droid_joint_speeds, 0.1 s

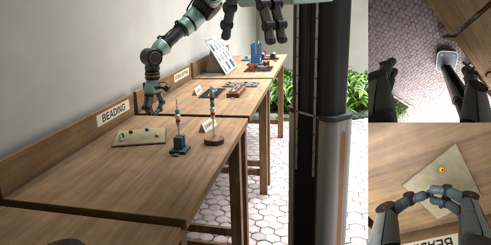R joints -35 58 96 56 -57 -26, 268 -509 86, 3 1 -100, 85 53 3, 4, tips 0 -14 129, 12 8 131, -12 7 131. L joints -18 137 122 123 -51 117, 410 360 449, 0 0 -100, 0 -100 0, 126, tips 0 75 145, 12 -74 147, -12 -74 147. Torso joints 926. Base. Camera 819 946 501, -41 -87 -28, -90 44 -7

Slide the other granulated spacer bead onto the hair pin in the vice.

[-0.22, 0.41, 0.82, -0.14, -0.22, 1.31, 1.00, 0.000, 0.000, 0.000, 0.000, 0.000, 0.000, 0.000, 0.000, 0.000, 0.01, 0.00, 0.01, 0.00, 0.00, 0.01, 0.00, 0.000, 0.000, 0.000, 0.000, 0.000, 0.000, 0.000, 0.000, 0.000, -0.001, 0.000, 0.000, 0.00]
